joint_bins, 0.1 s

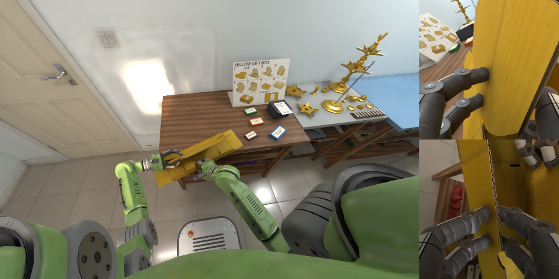R joints -27 -61 66 92 22 -63 25, 411 -6 836, 58 38 -73, 73 16 66, 0, tips 18 -4 144, 18 9 148, -18 9 147, -18 -6 144. L joints 22 -14 35 66 121 -121 10, 468 91 862, 24 -96 -17, -89 -14 -44, 0, tips 18 6 145, 18 -7 143, -18 -11 147, -18 2 144. Torso joints 679. Base. Head -8 55. Camera 100 -11 1515, 57 -8 -82, -14 -99 0

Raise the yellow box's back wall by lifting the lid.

128 139 143 110 141 96 145 0 128 127 128 128 127 127 128 127 126 128 127 128 127 141 127 115 131 130 143 0 128 128 128 128 128 128 128 128 128 128 128 128 128 128 128 128 128 128
